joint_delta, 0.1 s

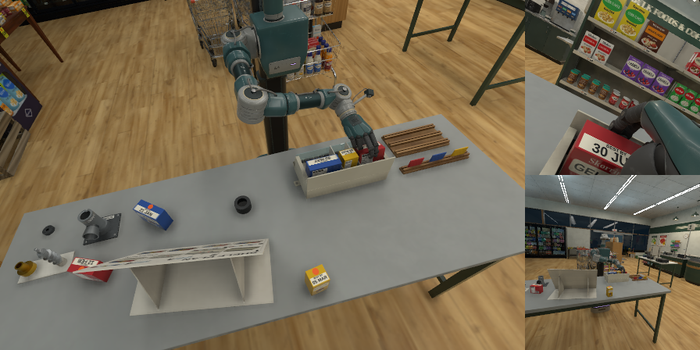R joints 84 4 -103 101 14 -86 113, 562 188 930, 48 19 -85, 87 -6 48, 43, tips 15 18 124, 23 75 125, 6 75 125, -10 43 56, -22 42 51. Torso joints 650. Base. Camera 1091 -235 1603, -63 5 -78, 22 97 -11

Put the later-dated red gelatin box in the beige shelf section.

R501501502501502499499504t500499500i500503500m500503500r500500500l500500500 B500500500
